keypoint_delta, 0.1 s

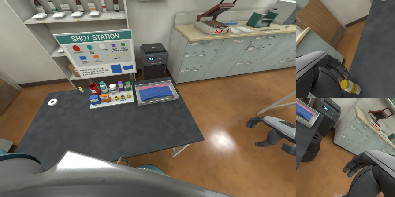R 435 406 139, 0 100 0, 23 0 97, 62, tips 15 8 124, 21 86 125, 4 85 125. L -675 571 35, 0 100 0, 88 0 -47, 37, tips 15 -21 124, 21 -73 125, 4 -73 125. Base. Camera 610, 0 78 63, 100 0 0

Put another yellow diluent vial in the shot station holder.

R500500500498500496500500505t500500500i500500500m500500500 L500500500493500504507500496t500496500i500505500m500504500 B500500500
